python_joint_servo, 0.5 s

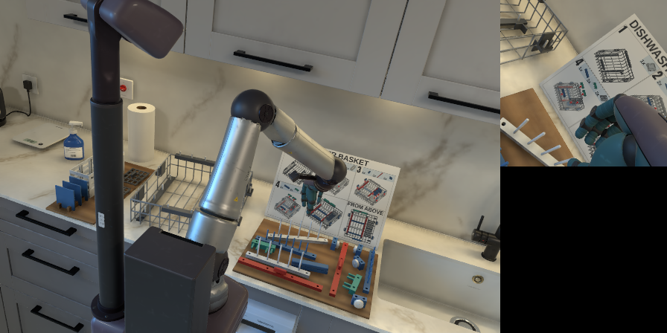R joints 5 30 -30 99 67 48 -100, 559 -153 160, 5 -3 -100, 90 44 3, 25, tips 15 27 124, 21 67 125, 4 67 125, -12 67 122, -28 70 109. Torso joints 785. Base. Camera -632 -269 900, 85 23 -47, 33 -94 13
arm.servo_j([0.095, 0.530, -0.520, 1.720, 1.162, 0.846, -1.746])
arm.gripper.move(0.025)
arm.move_thumb(0.015, 0.027, 0.124)
arm.move_index(0.021, 0.067, 0.125)
arm.move_middle(0.004, 0.067, 0.125)
arm.move_ring(-0.012, 0.067, 0.122)
arm.move_little(-0.028, 0.070, 0.109)
torso.move(0.785)
base.move(0.000, 0.000, 0.000)

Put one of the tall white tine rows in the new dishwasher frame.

arm.servo_j([0.131, 0.609, -0.444, 1.766, 1.371, 0.752, -1.846])
arm.move_thumb(0.015, 0.027, 0.125)
arm.move_index(0.021, 0.067, 0.126)
arm.move_middle(0.004, 0.067, 0.126)
arm.move_little(-0.027, 0.070, 0.109)
